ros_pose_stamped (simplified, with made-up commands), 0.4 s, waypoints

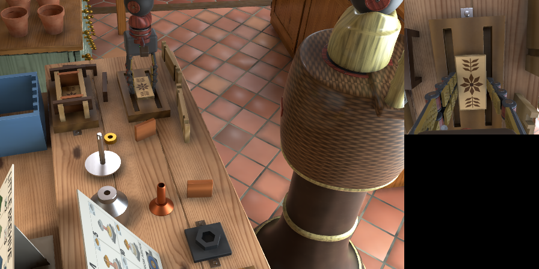R 631 -97 50, 0 1 -100, -93 -37 0, 53. Base. Camera 362 1116 941, 4 -75 -66, -99 -10 5
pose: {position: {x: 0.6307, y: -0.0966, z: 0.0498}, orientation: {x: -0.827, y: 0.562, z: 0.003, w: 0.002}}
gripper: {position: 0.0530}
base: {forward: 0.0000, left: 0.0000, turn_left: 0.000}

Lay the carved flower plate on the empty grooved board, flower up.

pose: {position: {x: 0.6321, y: -0.0950, z: 0.0516}, orientation: {x: -0.828, y: 0.560, z: 0.003, w: 0.001}}
gripper: {position: 0.0415}
